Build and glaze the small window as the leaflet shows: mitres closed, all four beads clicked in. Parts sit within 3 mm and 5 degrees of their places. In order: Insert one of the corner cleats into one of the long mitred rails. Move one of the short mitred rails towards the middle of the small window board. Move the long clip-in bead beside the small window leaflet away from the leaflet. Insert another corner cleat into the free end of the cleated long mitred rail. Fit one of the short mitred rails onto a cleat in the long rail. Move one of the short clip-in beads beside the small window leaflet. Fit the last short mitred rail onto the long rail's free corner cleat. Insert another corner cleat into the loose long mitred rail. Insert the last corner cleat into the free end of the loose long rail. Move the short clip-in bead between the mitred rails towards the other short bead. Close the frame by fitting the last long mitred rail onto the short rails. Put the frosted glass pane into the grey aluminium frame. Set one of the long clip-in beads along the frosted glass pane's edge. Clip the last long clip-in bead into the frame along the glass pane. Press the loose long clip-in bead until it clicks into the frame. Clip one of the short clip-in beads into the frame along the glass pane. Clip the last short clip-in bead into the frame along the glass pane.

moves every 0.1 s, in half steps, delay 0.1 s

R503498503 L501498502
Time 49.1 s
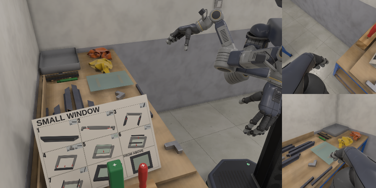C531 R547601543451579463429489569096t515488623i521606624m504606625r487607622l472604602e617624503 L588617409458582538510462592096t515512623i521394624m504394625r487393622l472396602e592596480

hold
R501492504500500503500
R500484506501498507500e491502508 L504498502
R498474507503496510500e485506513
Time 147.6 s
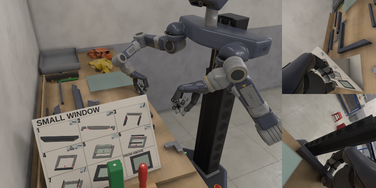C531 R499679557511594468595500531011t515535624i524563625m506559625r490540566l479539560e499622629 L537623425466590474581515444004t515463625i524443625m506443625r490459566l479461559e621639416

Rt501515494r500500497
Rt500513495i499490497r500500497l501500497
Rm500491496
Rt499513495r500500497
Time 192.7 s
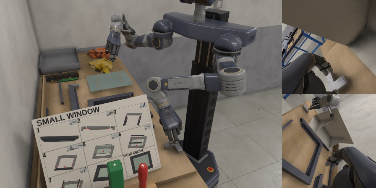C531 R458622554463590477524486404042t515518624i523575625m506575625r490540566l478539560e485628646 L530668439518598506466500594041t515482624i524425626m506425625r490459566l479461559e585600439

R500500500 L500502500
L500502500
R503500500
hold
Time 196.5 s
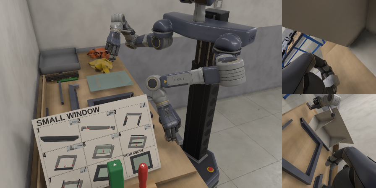C531 R458623554463590477524485404042t515518624i523575625m506575625r490540566l478539560e485629645 L529667439518598506467500594017t515472624i523440625m507439625r490459557l479459552e583592441

B500500499
L503498500r500499499 B500498491
B499496476
B499493460
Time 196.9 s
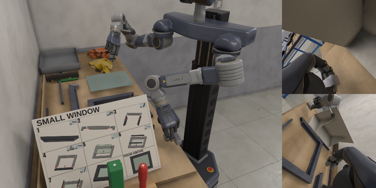C531 R457623556463590478522486403042t515518624i523575625m506575625r490540566l478539560e485629647 L527667440518598506469500595017t515472624i524440626m507439625r490458556l478458551e581592442

B499491447
B498489439
B498489435
B498489436
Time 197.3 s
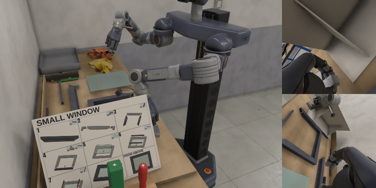C531 R455623581460590485505486401042t515518624i523575625m506575625r490540566l478539560e497629664 L504667455519598503485500599017t515472624i524440626m507439625r490457556l478458551e561592446

B498490442
B498492452
B499494466
B500497482
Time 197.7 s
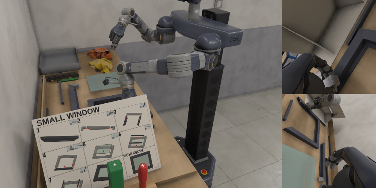C531 R458623606458590491489485402042t515518624i523575625m506575625r490540566l478539560e514629681 L485666473519598499502500600017t515472624i524440626m507439625r490457556l478458551e538592456

B500498490
R503498495502500499500 B501497483
B502495467
Lt504473490 B502492452
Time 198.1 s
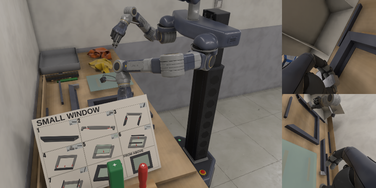C531 R460622612458590494483486402042t515518624i523575625m506575625r490540566l478539560e519628686 L480667479519598499507500600017t515472624i524440626m507439625r490457556l478458551e531592459

B502489441
B502488435
B502489435
B502490439
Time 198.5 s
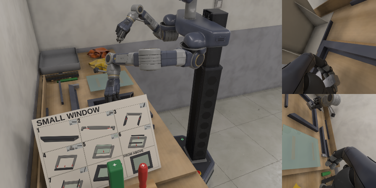C531 R466623639457590502466486407042t515518624i523575625m506575625r490540566l478539560e537628698 L461667504518598495525500597017t516472624i524440626m507439625r490457556l478458551e510592473

B502491448
B501494461
B501496477
hold
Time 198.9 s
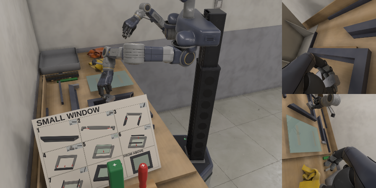C531 R475623657458590508453486413042t515518624i523575625m506575625r490540566l478539560e556628706 L451667524517598492539500592017t516472624i524440626m507439625r490457556l478458551e493592489

hold
hold
hold
hold
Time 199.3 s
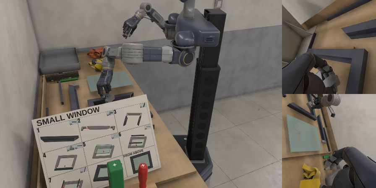C531 R475623657458590508452486413042t515518624i523575625m506575625r490540566l478539560e557628707 L450667524517598493539500592017t516472624i524440626m507439625r490457556l478458551e491592490

R481502477497504500500t500502500i500498500m500498500 L495494491500518500500
R455506452492510499500t500505500i500495500m500496500 L488490479500538500500
R437506431489514499500m500496500 L481488469500554500500
R426508418487516497500t500504500i500495500m500496500e418470498 L479488465500564500500e545502444
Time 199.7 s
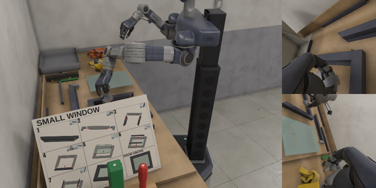C531 R469624650459591507448483416036t515521624i523572625m506572625r490540566l478539560e552627707 L448665522516598489556500583017t516472624i524440626m507439625r490457556l478458551e494591487

R421510415486516499500t500504500i500495500m500496500e410468492 L478486464501568502500e555528428
R421510415484518500500t500504500i500495500m500496500e405474483 L478486464501568502500e564542423
R421514415484518500500t500504500i500495500m500496500e404482473 L478488464498568501500e568538432
R422520416484516500500t500504500i500495500m500496500e405490465 L479490463498568501500e572522440
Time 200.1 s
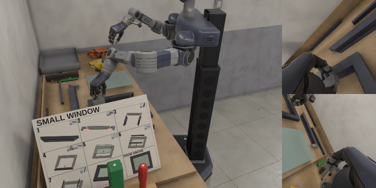C531 R451627631462593502437476426026t515526624i523566625m506568625r490540566l478539560e533620705 L443663513509598483590500544017t516472624i524440626m507439625r490457556l478458551e506595473

R421524418486516502500t500504500i500495500m500496500 L479492463501570502500e572508452
R422526419485516504500t500504500i500495500m500496500 L478496464501570502500
R425530420485516504500t500504500i500495500m500496500 L478498464501568502500
R427532423486516502500t500504500i500495500m500496500 L479500465500566500500
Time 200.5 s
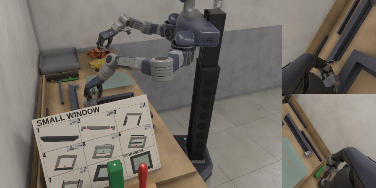C531 R434632613462592496429468437016t515530624i523560626m506563625r490540566l478539560e513619696 L437662505498598481600500492017t516472624i524440626m507439625r490457556l478458551e522598462

R431534427487516503500t500504500m500496500 L479502465501562502500
R434534430488514505500t500505500m500496500e445524437 L479502465501560502500
R434536433488512505500t500501500m501500500e450524435 L480504467500562500500
R434540433488514505500t501508498i500496499m500497499r500500499l501501499e455528431 L480506467498564501500
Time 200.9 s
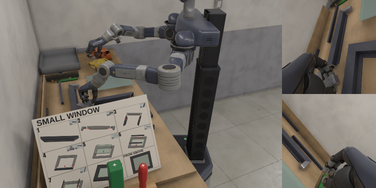C531 R419640596461592492423462448007t515535624i523556626m506558625r490540566l478539560e498624682 L432662497490598484585500447017t516472624i524440626m507439625r490457556l478458551e529605458

R432546432487514506500t500503499i500499499m500499499r500501500l501500500 L477508467500564503500
R430550428487514506500t501509497i499496498m500495498r500500498l500500498 L476510465501568502500
R430552428487514506500t501512496i499495498m500494498r500500497l500500497 L480520470500564500500
R430554426487514506500t501512496m500494498r500500497l501500497 L486536477498550501500e448522531
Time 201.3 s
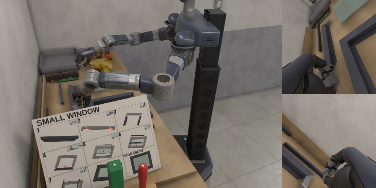C531 R403650579457590487420456460000t516542622i523553624m506555624r490540565l479539559e489631664 L426665490483598492549502413017t516472624i524440626m507439625r490457556l478458551e523618461

R436556433490512506500r500500497l501501497 L492546484498532501500e462520526
R448560447491510505500t499493502i501503501m500504502r500500502l500500502 L496546493498514501500e479520518
R465562464493508504500m500504502r500500502l500500502 L501534502
R484556484t499493502l500499502 L504514502
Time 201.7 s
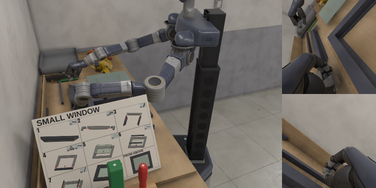C531 R390663565454587484418452470000t515542623i524554625m506554624r490540563l479539557e485636645 L424675487481598496531502405017t516472624i524440626m507439625r490457556l478458551e515623466

R497540500r500500502l500500502 L504500502
R502518506
hold
R501500502
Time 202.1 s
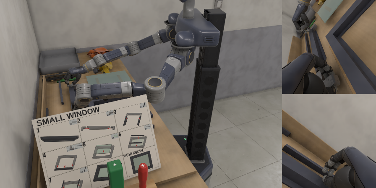C531 R389670564453587484418451471004t515537624i524556625m506556625r490540566l479539560e486640640 L424676487481598495531501405017t516472624i524440626m507439625r490457556l478458551e515624466

hold
hold
hold
R503496503498500501500
R502496506 L502496506t502473490m498513495
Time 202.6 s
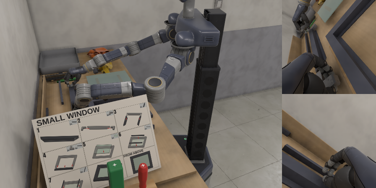C531 R388670564453587484418450471004t515537624i524556625m506556625r490540566l479539560e486640640 L424676487481598495531501405017t516472624i524440626m507439625r490457556l478458551e515624466

R502496506
L504496505
hold
hold
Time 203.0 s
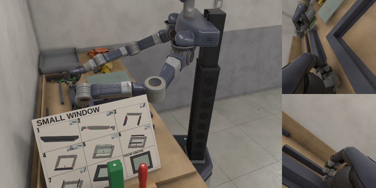C531 R388670564453587483418450472004t515537624i524556625m506556625r490540566l479539560e486640640 L424676487481598495531501405017t516472624i524439626m506439625r490457556l478458551e515624466

R504504502
R504512502e497498497
R503516500 L501506504501500502500
R501512502 L498514507503500503500
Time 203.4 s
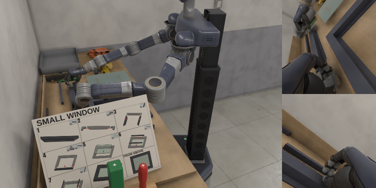C531 R388672564453587484418450472003t515538624i524556625m506556625r490540566l479539560e486640640 L424676487481598495531501405017t516472624i524439626m506439625r490457556l478458551e515624466

R503510500 L496510511
Rt501497501 L496502514
R501508502t501496502 L496498517
Rt501495502 L496498517
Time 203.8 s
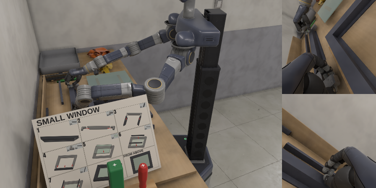C531 R389672564452586483418450472000t515541623i524556625m506556625r490540566l479539560e486640640 L423678490480598496531503405017t516472624i524440626m506439625r490457556l478458551e515626467

Rt501494502 L497498518
Rt501493502 L497498515
Rt501492502 L498498510
Rt501491503 L501498504
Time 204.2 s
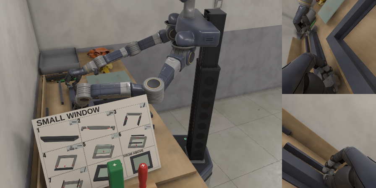C531 R389672564452586483418450472000t515541623i524556625m506556625r490540566l479539560e486640640 L422678493480598496531503405017t516472624i524440626m506439625r490457556l478458551e514626467

Rt501490503
Rt501490503
Rt501489503
Lt501473490m499512495
Rt501488502
Rt501487502 L500500500
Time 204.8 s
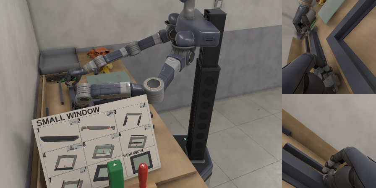C531 R388672564452586483419449472001t515540624i524556625m506556625r490540566l479539560e486640640 L422678493480598496531503405017t515472624i524440626m506439626r490457556l478458551e514626467

hold
Rt501487503
Rt501486503
hold
L498498510500498500500
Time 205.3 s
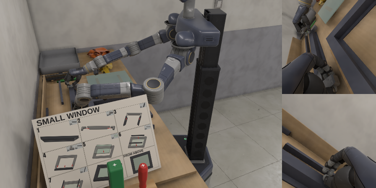C531 R388672564452586483419449472001t515539623i524556625m506556625r490540566l479539560e486640640 L422678492480598496531503405017t515472624i524440626m505439626r490457556l478458551e514626467

Rt501485503 L492498525
L490498532503498500500e486496509
L492498530
Rt501485503 L492498528
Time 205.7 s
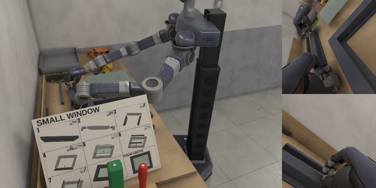C531 R388672564452586483419449472003t516538624i524556625m506556625r490540566l479539560e486640640 L420678497480598497533504406017t515472624i524440626m505439626r490457556l478458551e512626468

L493500526
Rt500485504 L495498525
L495498522
L497500518
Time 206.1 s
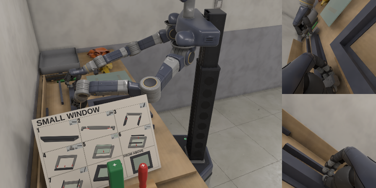C531 R388672564452586483419449472003t515538624i524556625m506556625r490540566l479539560e486640640 L419678502480598497533504406017t515472624i524440626m505439626r490457556l478458551e510626470

Rt500484503
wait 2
Lt501479493i499511496m500509496
Lt500493498i500504499m500503499
Rt501483502 Lt500501500i500499500m500499500
Lt500502500i499497500m500498500
